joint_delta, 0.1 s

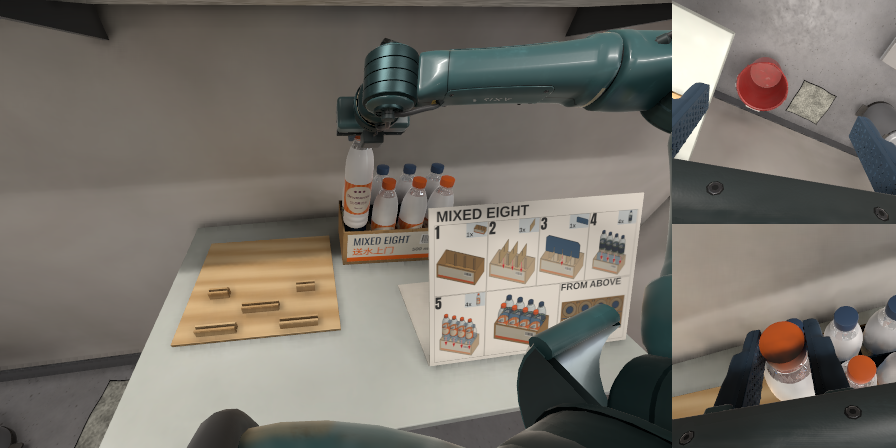R joints 128 50 -115 114 -121 75 86, 560 -261 339, 78 -24 -58, -30 -95 -1, 31. L joints 31 115 -6 121 123 -100 26, 272 396 329, 0 0 -100, 0 100 0, 110. Torso joints 396. Base. Head -21 39. Camera 110 -31 515, 73 -28 -63, -36 -93 0

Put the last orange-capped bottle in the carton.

R491503497501489496504469 L502500498500500500500500 B500500500
